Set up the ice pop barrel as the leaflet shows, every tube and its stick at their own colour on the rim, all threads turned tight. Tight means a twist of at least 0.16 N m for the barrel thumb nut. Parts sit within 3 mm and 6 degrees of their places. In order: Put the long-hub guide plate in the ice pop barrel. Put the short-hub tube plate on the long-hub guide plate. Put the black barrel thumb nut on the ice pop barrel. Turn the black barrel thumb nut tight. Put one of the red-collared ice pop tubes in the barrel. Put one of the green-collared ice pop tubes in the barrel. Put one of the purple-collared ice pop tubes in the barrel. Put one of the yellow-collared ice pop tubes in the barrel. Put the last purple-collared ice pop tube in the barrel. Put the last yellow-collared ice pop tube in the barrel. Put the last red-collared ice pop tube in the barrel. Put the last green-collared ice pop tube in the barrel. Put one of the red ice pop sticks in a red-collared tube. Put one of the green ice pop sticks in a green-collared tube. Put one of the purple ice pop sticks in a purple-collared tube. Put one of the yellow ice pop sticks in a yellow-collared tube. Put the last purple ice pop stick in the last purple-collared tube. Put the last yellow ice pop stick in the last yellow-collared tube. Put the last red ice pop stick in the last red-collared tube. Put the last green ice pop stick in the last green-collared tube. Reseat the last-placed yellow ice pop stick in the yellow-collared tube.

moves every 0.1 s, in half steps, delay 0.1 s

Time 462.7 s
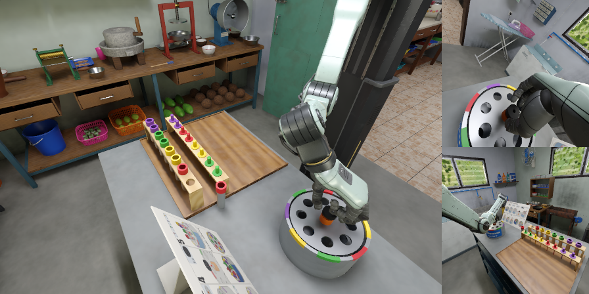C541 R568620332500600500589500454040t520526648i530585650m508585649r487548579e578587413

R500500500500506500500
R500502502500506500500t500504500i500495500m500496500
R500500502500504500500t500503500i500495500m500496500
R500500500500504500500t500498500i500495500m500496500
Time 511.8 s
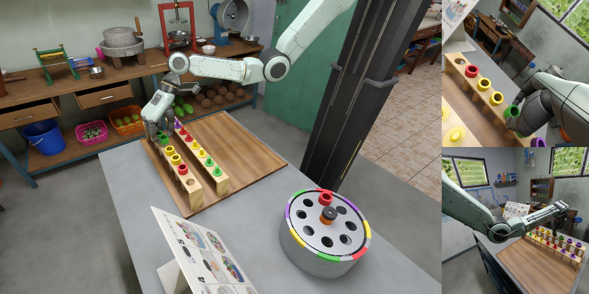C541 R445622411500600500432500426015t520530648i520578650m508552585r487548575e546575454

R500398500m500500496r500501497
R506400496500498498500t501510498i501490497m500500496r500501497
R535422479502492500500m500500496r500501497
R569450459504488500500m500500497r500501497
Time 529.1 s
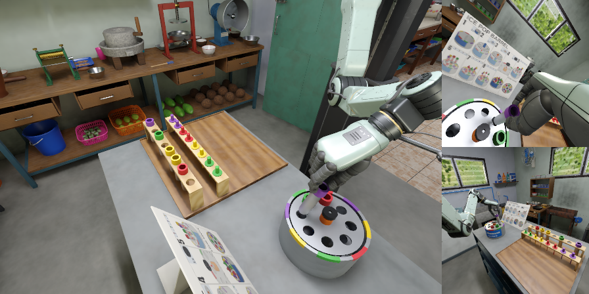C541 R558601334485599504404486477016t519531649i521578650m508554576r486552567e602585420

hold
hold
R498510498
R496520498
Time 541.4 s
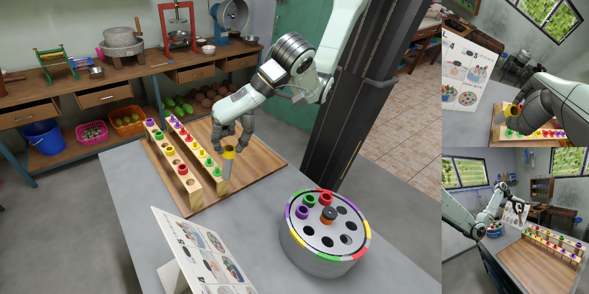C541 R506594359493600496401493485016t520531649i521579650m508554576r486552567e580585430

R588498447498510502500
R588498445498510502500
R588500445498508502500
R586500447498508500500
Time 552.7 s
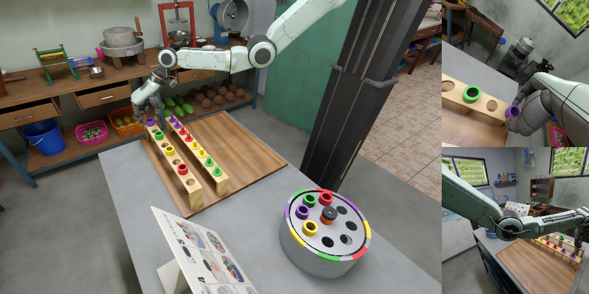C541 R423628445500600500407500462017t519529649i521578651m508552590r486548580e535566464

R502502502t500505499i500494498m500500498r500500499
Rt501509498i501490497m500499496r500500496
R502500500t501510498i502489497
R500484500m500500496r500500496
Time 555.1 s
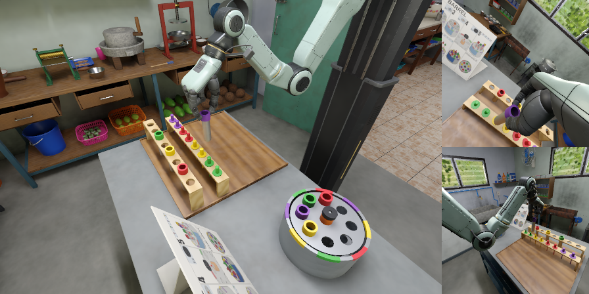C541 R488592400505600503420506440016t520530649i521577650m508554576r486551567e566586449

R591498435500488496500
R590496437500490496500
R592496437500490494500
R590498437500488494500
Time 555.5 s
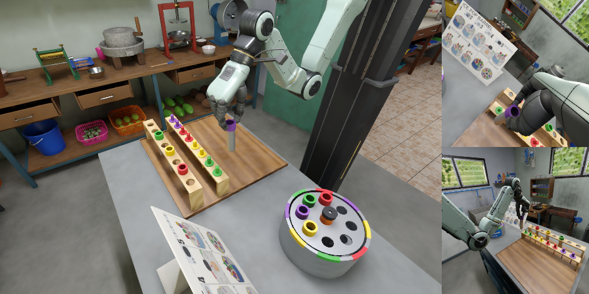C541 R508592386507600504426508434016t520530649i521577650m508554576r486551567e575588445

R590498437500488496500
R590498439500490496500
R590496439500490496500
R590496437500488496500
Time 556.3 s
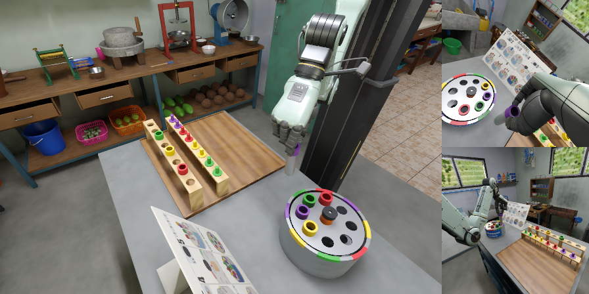C541 R548591357511599507438512422016t520530649i521577650m508554576r486551567e587589435

R590500439500490496500
R590506439498488496500
R586514439498490496500
R572532450500492496500
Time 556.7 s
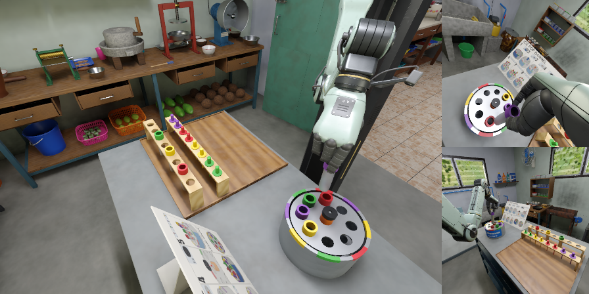C541 R567591343512599508445513418016t520530649i521577650m508554576r486551567e593588429

R555544462500492496500
R531540480
R510528493
R500516502
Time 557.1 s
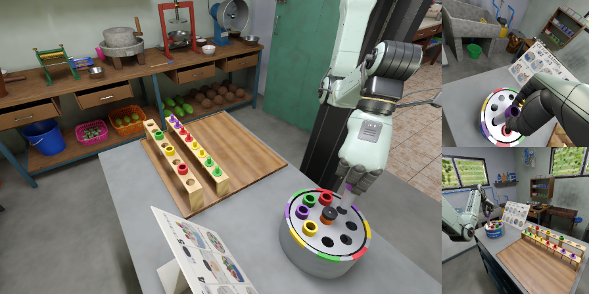C541 R578600336514599509449515415016t520530649i521577650m508554576r486551567e598588427

R498504502
hold
R498498500498500500500
hold
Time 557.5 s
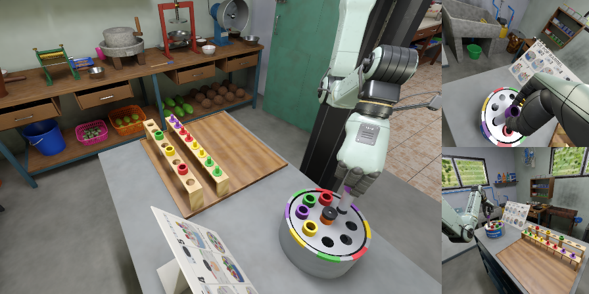C541 R578601336514599508449514415016t520530649i521577650m508554576r486551567e598588429

R500500500
hold
Rt502510498
hold
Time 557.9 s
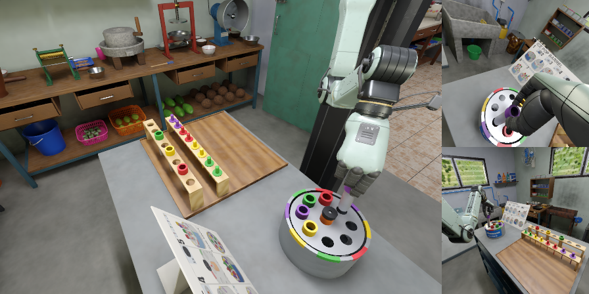C541 R578601336514599507449514415016t520530649i521577650m508554576r486551567e598588429

hold
R500508502
R502518504
R504522504
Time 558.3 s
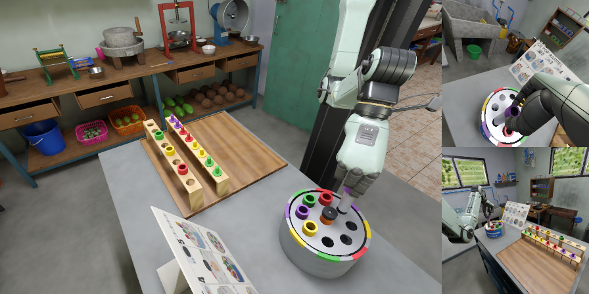C541 R578602336514599507449514415016t521530649i521577650m508554576r486551567e598589430

R502518502
R500512498
R498508498
R504508502496500506500
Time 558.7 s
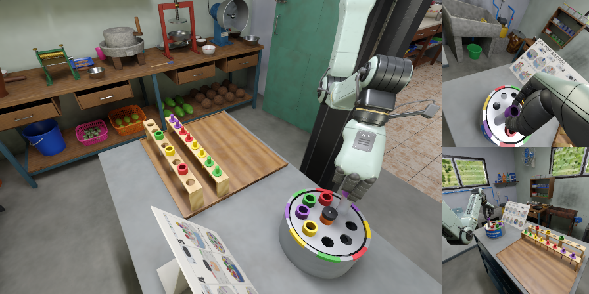C541 R578606336514599507449514415016t521530649i521577650m508554576r486551567e599590432

R513508507495500512500
R519508511491500517500
R521506512489500517500
R513504509495500510500
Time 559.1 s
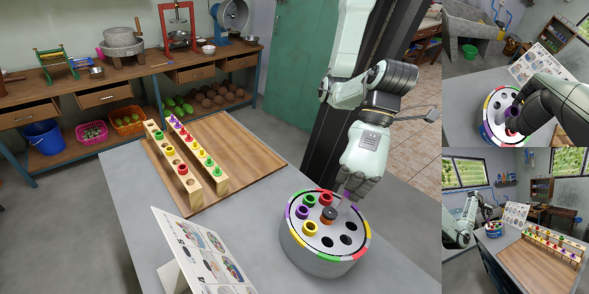C541 R581608338504600503448504415016t521530649i521577650m508554576r486551567e602591437

hold
R498500498
hold
hold
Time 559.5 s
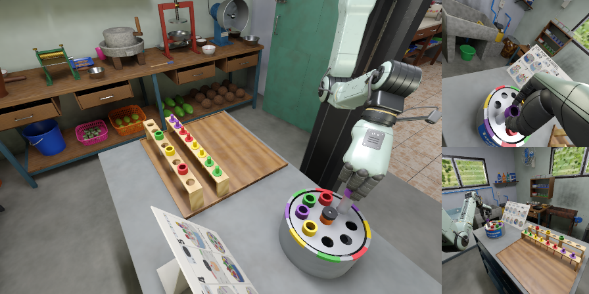C541 R581608338501600501448502415016t521530649i521577650m508554576r486551567e603592440

hold
hold
hold
hold
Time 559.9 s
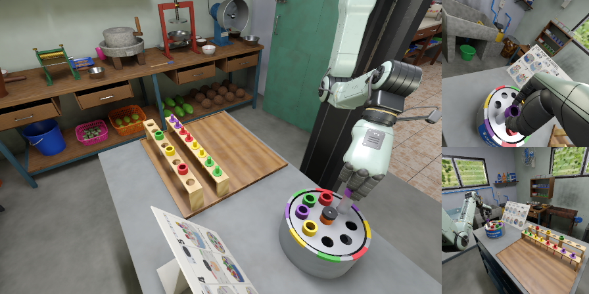C541 R582608338501600501448502415016t521530649i521577650m508554576r486551567e603592440

R500518500500500502500
R502536502
R502546502500500502500
R500548500t500510498
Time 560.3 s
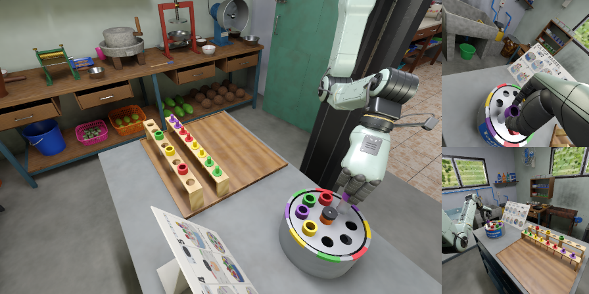C541 R582613338500600502448501415016t521530649i521577650m508554576r486551567e604593441

R500542500
R500532500
R500522502
R500514502
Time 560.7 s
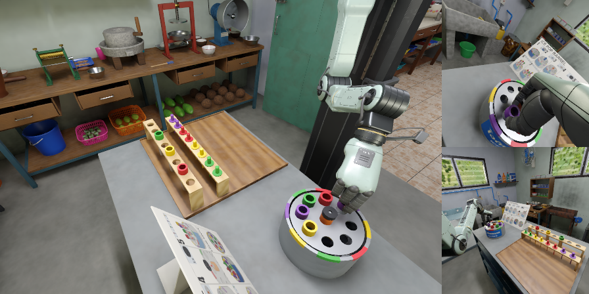C541 R581622338500600502448502415016t520530649i521577650m508554576r486551567e604594445

R500506500
hold
hold
hold
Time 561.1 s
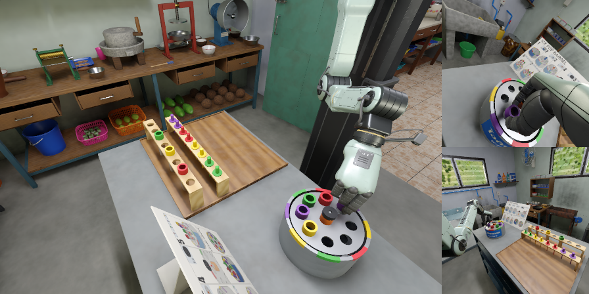C541 R582622338500600501448501415016t520530649i521577650m508554576r486551567e604594446

hold
hold
R500498502
R500494502
R500494500
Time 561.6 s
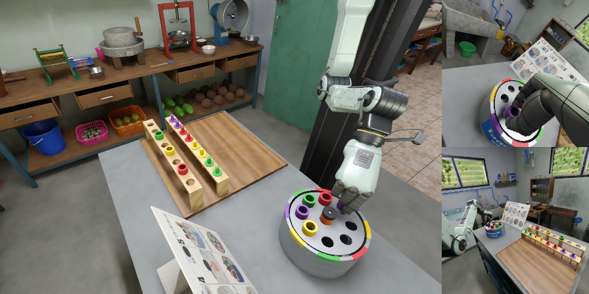C541 R582622338500600502448501415016t520530649i521577650m508554576r486551567e604594446

hold
hold
hold
hold
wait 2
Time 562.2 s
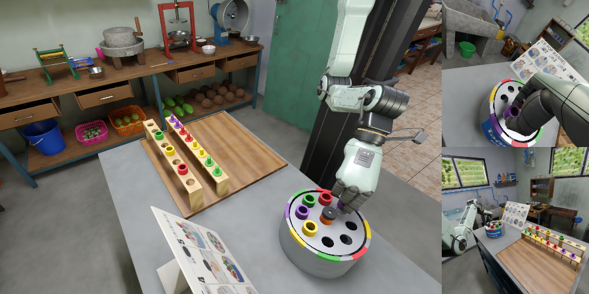C541 R582621338500600502448501415016t520530649i521577650m508554576r486551567e604594445

hold
R500500500
R500506500
R500510500
R500508500
hold
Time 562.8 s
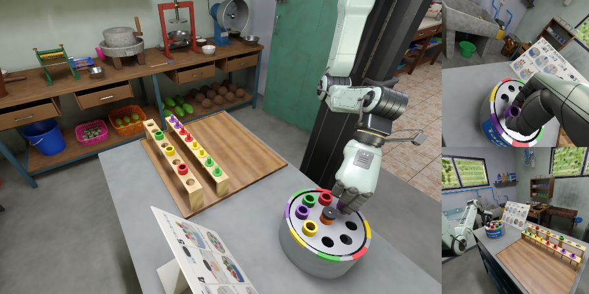C541 R582623338500600502448501415016t520530649i521577650m508554576r486551567e604594446

hold
hold
R500508500
R500516498
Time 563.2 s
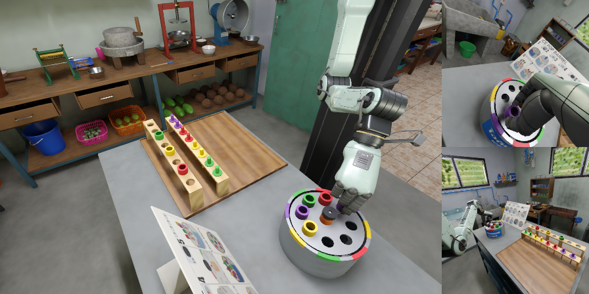C541 R582623338500600501448501415016t520530649i521577650m508554576r486551567e604594446

R500512498
R500504500
hold
hold
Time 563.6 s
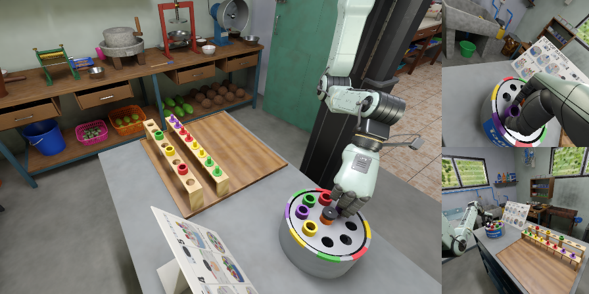C541 R582626338500600502448501415016t520530649i521577650m508554576r486551567e604594446

R500498500500502500500t500507498i501493498
Rt500502500i500498500
R500500500500502500500t500499500i500501500
R500500500
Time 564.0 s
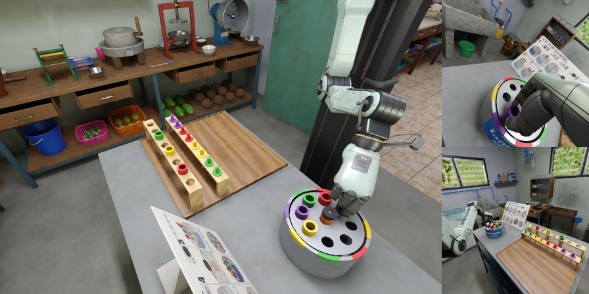C541 R582625338500600502447501415017t520529649i521578650m508554576r486551567e604594446

Ri500501500
Rt500499500
Rt500497500i499503500
Rt500493500i499509500m500499504r500499503
Rt500491500i499511500m500499508r500499506
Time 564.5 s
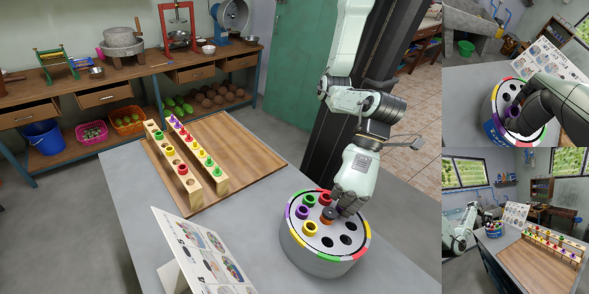C541 R582625338500600502446501416020t520527649i521580650m508554576r486551567e604594446

Rt500495500m500498509r500499506
Rt500499500m500500507r500499507
R500494500m499500506r500499506
R500480500r500498505
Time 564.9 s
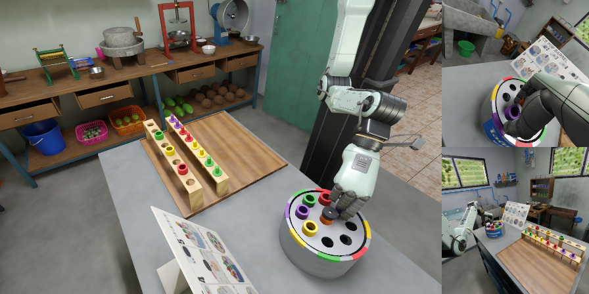C541 R582625338500600502446501416031t520520649i520590650m508552585r486550574e604594446

R498458500r500499503
R496432502
R481424509500502500500
R448442524500504500500
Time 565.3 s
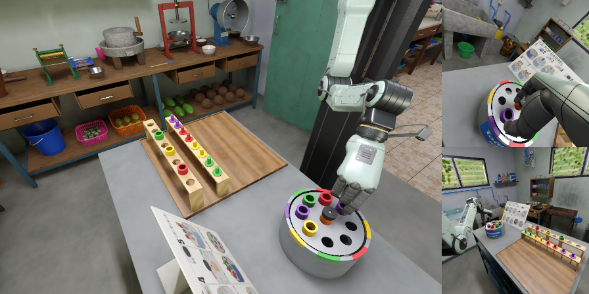C541 R581616338500600501446501416031t520521649i520591651m507552589r487548579e604593443

R420466536502506500500
R407484543502508500500
R405494543500508500500
R407500543500508502500
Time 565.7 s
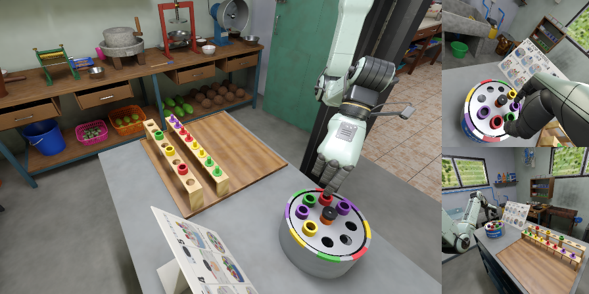C541 R566607345500600501443501418031t520521649i520591651m507552589r486548579e600593443

R407500543500508502500
R407502543500508500500
R407504543500510500500
R407504543500510502500
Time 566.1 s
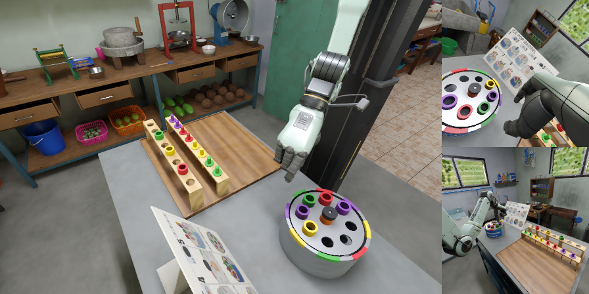C541 R545607355500600501438501422031t520521649i520591651m507552589r486548580e596593446

R407504543500508502500
R407504543500508502500
R407504543500508502500
R407504545500508502500
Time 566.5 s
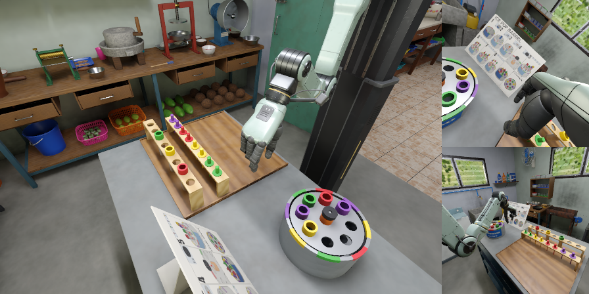C541 R524608365500600501433501426031t520521649i520591651m507552589r486548580e590593447

R407502543500508502500
R409502543500508500500
R409502543500510500500
R407504543500510502500
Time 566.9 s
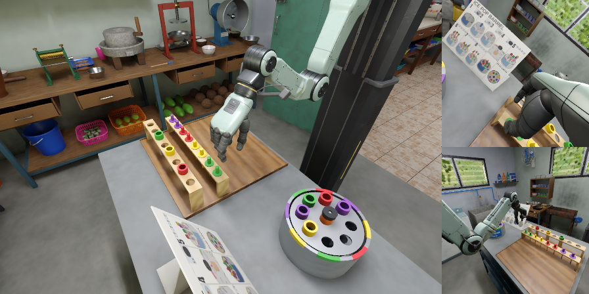C541 R504609375501600500429501430031t520521649i520591651m507552589r486548580e582591447

R407504543500508502500
R407504543500508502500
R407504545500508502500
R407506543500508502500
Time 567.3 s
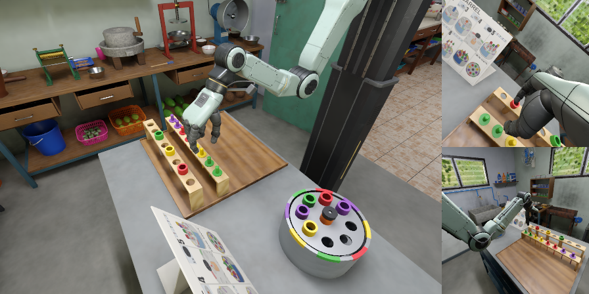C541 R483610385501600500424501435031t520521649i520591651m507552589r486548580e571587447

R409510543500508502500
R411518541500508502500
R419528538500508502500
R436542531500506502500
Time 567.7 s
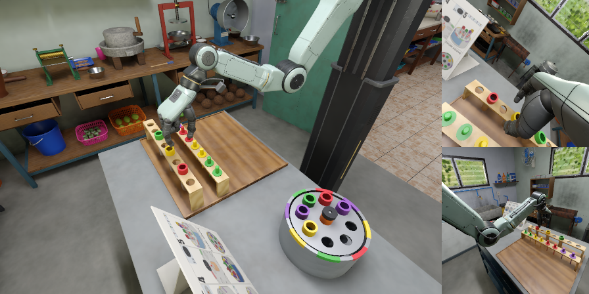C541 R462613395501600500421501439031t520521649i520591651m507552589r486548580e559582448

R457546519500504502500
R482534507
R496518500
R502508498
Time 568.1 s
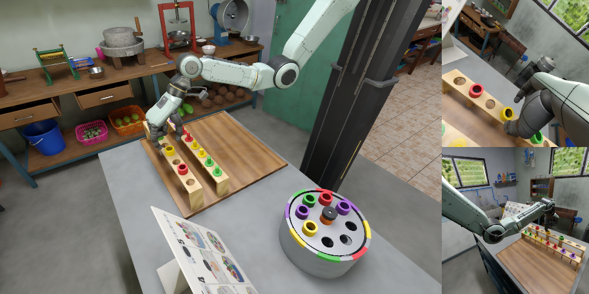C541 R452621400501600500419501442031t520521649i520591651m507552589r486548580e553579449

hold
hold
hold
R502512498t500503500i500495500
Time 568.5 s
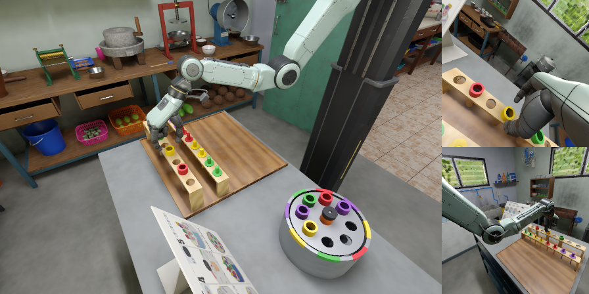C541 R452622400500600500419501442031t520521649i520591651m507552589r486548580e554579449

R502524498t500505500i500493500
R502524498t500505500
R500518500t499505500i500493500
R500514500t499504500i500493500
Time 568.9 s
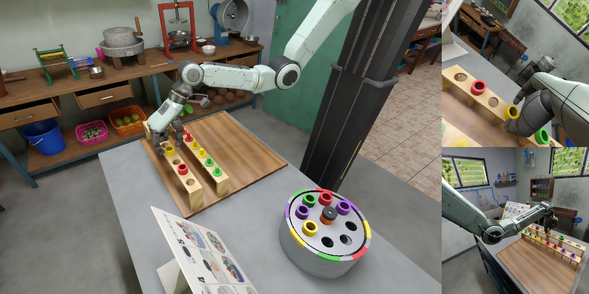C541 R453626400501600501419501442023t520526649i520585651m507552589r486548580e555580449

R500508500t500504500i501492500
Rt500505500i501492500
Rt500505500i500497499
Rt500501500i500495499
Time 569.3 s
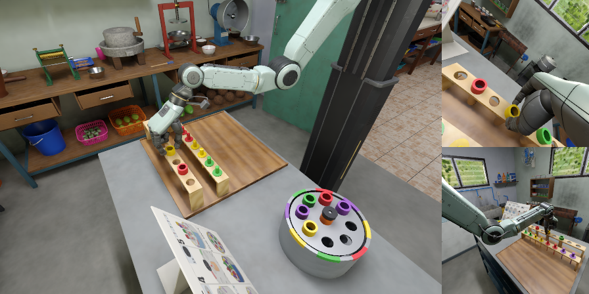C541 R452628400500600500419500442016t519530649i521579651m507552589r486548580e555580449

Rt501504499i501491498r500500499
R502498500t501508498i502488497m501500497r500500497
R502484502t501511497i502486496m501500496r500500496
R502464502
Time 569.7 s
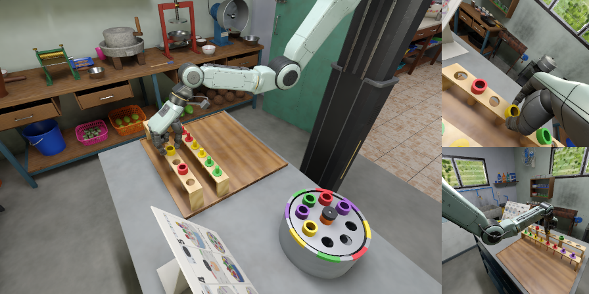C541 R452628400500600500419501442015t520530649i521577651m508552588r486549578e555580449

R500432502m500500496r500500497
R500408500i502488497m500500496r500500497
R500396500m500500496r500500497
R500392500m500500496r500501497
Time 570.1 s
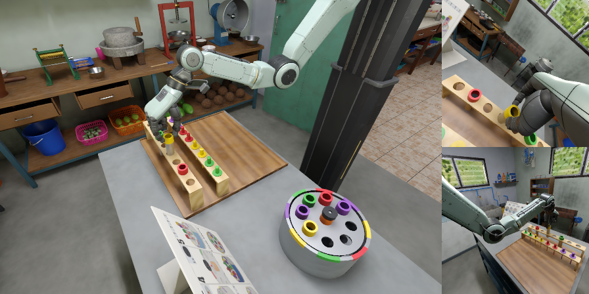C541 R453611400500600500419500442015t519530649i521576650m508552583r487549574e553579448

R502392496m500500496r500501497
R509396489500502498500
R534412473m500501497r500501497
R559434455500504496500
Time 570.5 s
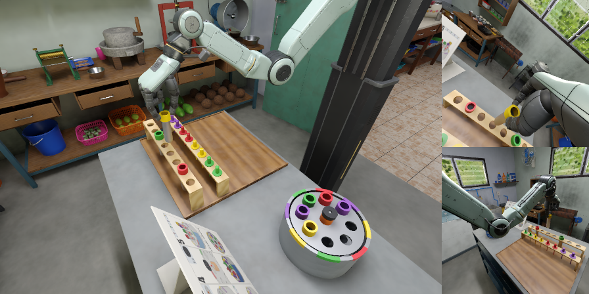C541 R455589398500600500418500443015t519530649i521576650m509552578r486550570e547574446

R576458442500506496500
R583478436500506496500m500501499r500502499
R585492433500506496500
R585500433500506494500
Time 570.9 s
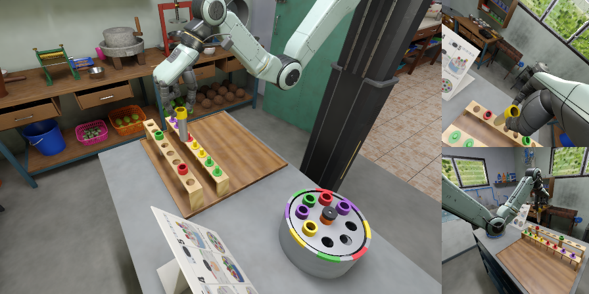C541 R471581386502600499416501446016t519530649i521576650m509554576r486551568e552575439

R585504435500506494500
R588504437500506496500
R588504439500506496500
R590504441500506496500
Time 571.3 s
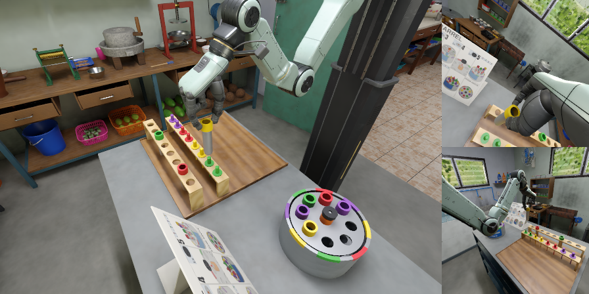C541 R491581371504600498413503451016t519530649i521576650m509554576r486552568e562579432

R590504443500506496500
R590506445500504494500
R590504447500506494500
R592502449500506496500
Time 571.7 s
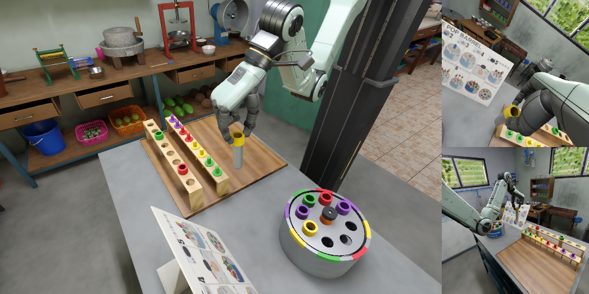C541 R511582358507600497411505455016t519530649i521576650m509554576r486552568e572581427

R595504451500506496500
R597506455500506496500
R597504457500506496500
R597504459500504496500
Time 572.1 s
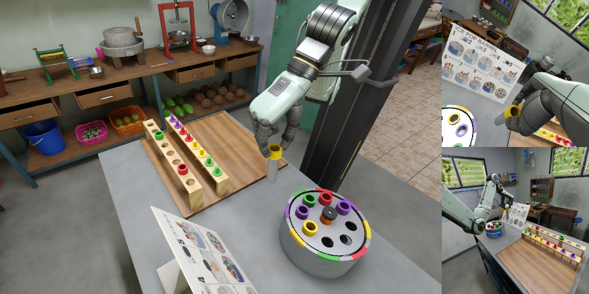C541 R532583347509600497409507459016t519530649i521576650m509554576r486552568e581582422

R597504461500504494500
R597506463502506494500
R597508463502506496500
R597514463500506496500
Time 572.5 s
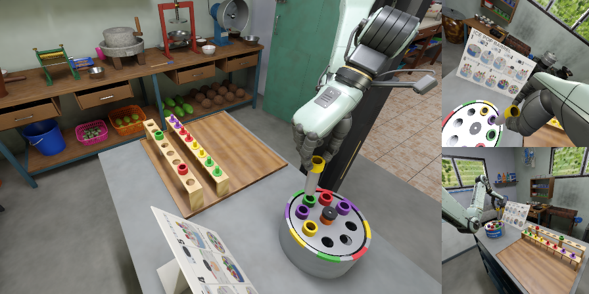C541 R554585338512599496407510464016t519530649i521576650m509554576r486552568e591582418

R596524465500506496500
R588536467500504496500
R568552475500504496500
R545562483
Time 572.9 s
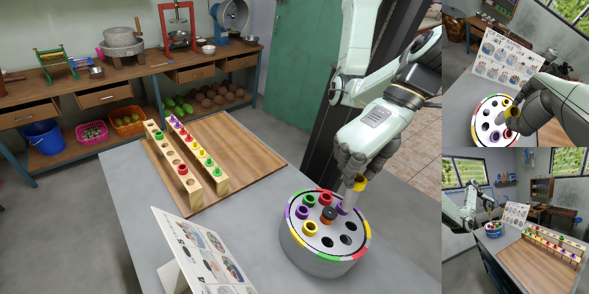C541 R574591330514599496406512468016t519530649i521576650m509554576r486552568e600582415

R519548493
R504526500
R500512500
R500504500
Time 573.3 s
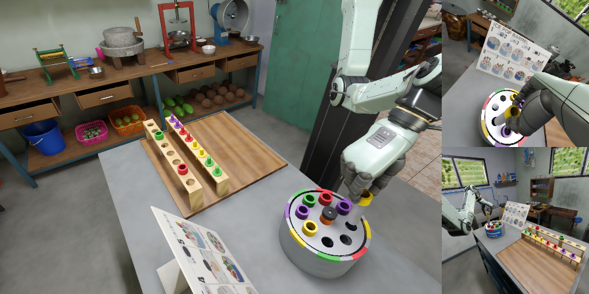C541 R578600328515599496406513468016t519530649i521576650m509554576r486552568e603584418

hold
hold
hold
hold
hold
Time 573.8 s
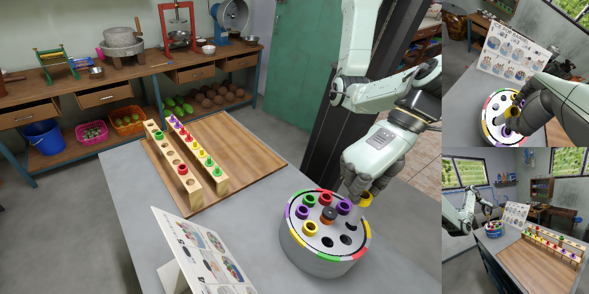C541 R579601328515599496406513468016t519530649i521576650m509554576r486552568e603584419

R498510498498500496500
R496520496496500494500
R498522498498500496500
R500520500
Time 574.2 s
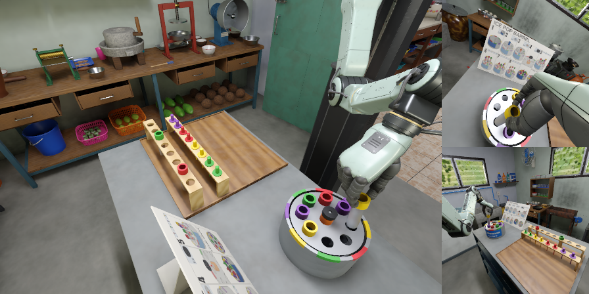C541 R578603328518598494406515468016t519530649i521576650m509554576r486552568e603585420

R498514502
R498506502t502511498i501489497
R506506498500500506500
R516508495503500514500
